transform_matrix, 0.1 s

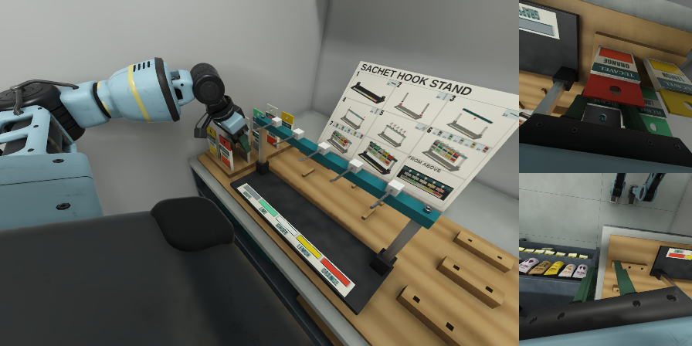R 392 -163 1069, 0 0 -100, -34 94 0, 32. L 461 514 949, 38 0 -92, 0 100 0, 54. Base. Head 51 41. Camera 174 66 1297, 47 58 -66, 78 -63 0
right matrix: -0.939 -0.343 0.003 0.392 -0.343 0.940 0.002 -0.163 -0.003 0.000 -1.000 1.069; gripper: 0.032
left matrix: -0.925 0.005 0.381 0.461 0.004 1.000 -0.002 0.514 -0.381 -0.001 -0.925 0.949; gripper: 0.054
base: 0.000 0.000 0.000
head: 0.895 0.724

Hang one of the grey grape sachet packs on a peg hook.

left matrix: -0.925 0.005 0.380 0.460 0.004 1.000 -0.002 0.513 -0.380 -0.001 -0.925 0.948; gripper: 0.044
head: 0.894 0.724
